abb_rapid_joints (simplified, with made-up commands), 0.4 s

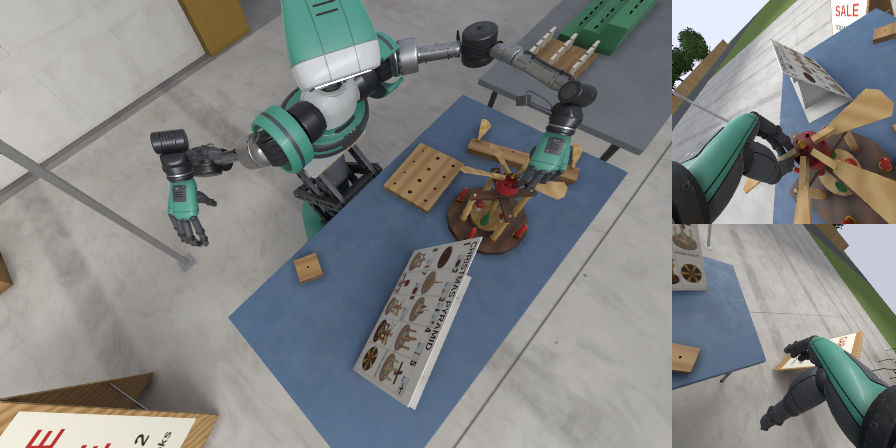R joints -52 31 130 137 -87 111 -155, 111 -508 1075, 0 0 -100, 67 -74 0, 96, tips 15 -12 123, 21 106 124, 4 106 125, -13 107 122, -28 104 102. L joints 115 40 -94 65 127 -70 -48, 637 159 1011, 2 -8 -100, -35 93 -8, 5, tips 15 -35 124, 24 -55 125, 6 -55 125, -10 -43 56, -22 -41 51. Torso joints 179. Base. Camera 686 -471 1744, -41 24 -88, 70 70 -13
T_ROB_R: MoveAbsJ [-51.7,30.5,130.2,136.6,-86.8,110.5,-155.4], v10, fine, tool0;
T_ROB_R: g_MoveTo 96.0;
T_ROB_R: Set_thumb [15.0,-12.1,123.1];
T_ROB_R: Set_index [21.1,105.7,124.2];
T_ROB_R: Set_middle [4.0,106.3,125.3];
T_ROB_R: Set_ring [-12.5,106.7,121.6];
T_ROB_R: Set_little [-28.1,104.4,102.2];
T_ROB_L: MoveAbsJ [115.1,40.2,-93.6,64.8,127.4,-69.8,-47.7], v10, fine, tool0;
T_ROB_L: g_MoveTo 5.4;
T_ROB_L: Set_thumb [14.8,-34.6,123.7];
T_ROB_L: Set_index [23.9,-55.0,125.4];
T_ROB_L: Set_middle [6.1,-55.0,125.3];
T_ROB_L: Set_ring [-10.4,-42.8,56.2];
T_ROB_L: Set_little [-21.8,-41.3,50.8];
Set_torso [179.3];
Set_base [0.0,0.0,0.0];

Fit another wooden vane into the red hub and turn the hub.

T_ROB_R: Set_thumb [14.9,-12.0,123.1];
T_ROB_R: Set_index [21.1,105.6,124.3];
T_ROB_R: Set_ring [-12.6,106.7,121.6];
T_ROB_L: MoveAbsJ [115.1,40.9,-93.9,66.0,126.8,-68.6,-46.3], v20, fine, tool0;
T_ROB_L: g_MoveTo 0.0;
T_ROB_L: Set_thumb [16.0,-47.2,119.1];
T_ROB_L: Set_index [21.8,-48.3,123.3];
T_ROB_L: Set_middle [5.8,-49.6,122.8];
T_ROB_L: Set_ring [-10.6,-43.0,56.1];
T_ROB_L: Set_little [-21.4,-41.3,50.7];
Set_base [0.0,0.1,0.0];
